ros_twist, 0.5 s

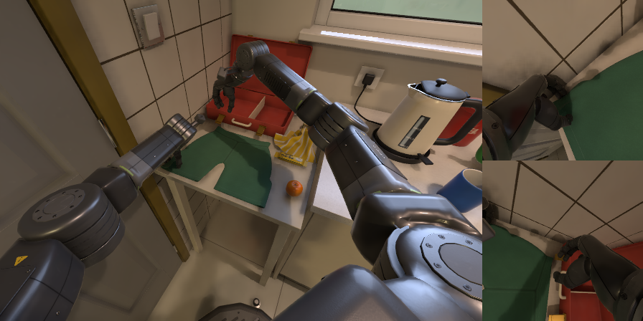R 670 -325 992, 0 0 -100, 95 30 0, 32, tips 15 24 124, 24 70 125, 6 70 126, -10 40 66, -21 39 60. L 631 -87 855, 0 0 -100, -89 -47 0, 44, tips 14 -17 124, 24 -76 126, 6 -76 126, -10 -41 66, -21 -39 60. Base. Head -30 44. Camera 87 -45 1377, 59 -36 -72, -50 -86 2

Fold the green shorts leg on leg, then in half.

right_twist: {linear: {x: 0.000, y: 0.000, z: 0.000}, angular: {x: 0.00, y: 0.00, z: 0.00}}
right_gripper: {position: 0.032}
right_thumb: {thumb_x: 0.000, thumb_y: 0.000, thumb_z: 0.000}
right_index: {index_x: 0.000, index_y: 0.000, index_z: 0.000}
right_middle: {middle_x: 0.000, middle_y: 0.000, middle_z: 0.000}
right_ring: {ring_x: 0.000, ring_y: 0.000, ring_z: 0.000}
right_little: {little_x: 0.000, little_y: 0.000, little_z: 0.000}
left_twist: {linear: {x: 0.001, y: -0.001, z: 0.005}, angular: {x: 0.00, y: 0.00, z: 0.00}}
left_gripper: {position: 0.044}
left_thumb: {thumb_x: 0.003, thumb_y: -0.001, thumb_z: 0.001}
left_index: {index_x: -0.002, index_y: 0.001, index_z: 0.000}
left_middle: {middle_x: 0.002, middle_y: -0.002, middle_z: -0.002}
left_ring: {ring_x: 0.000, ring_y: 0.000, ring_z: 0.000}
left_little: {little_x: 0.000, little_y: 0.000, little_z: 0.000}
cmd_vel: {linear: {x: 0.000, y: 0.000}, angular: {z: 0.000}}
head: {pan: 0.00, tilt: 0.00}
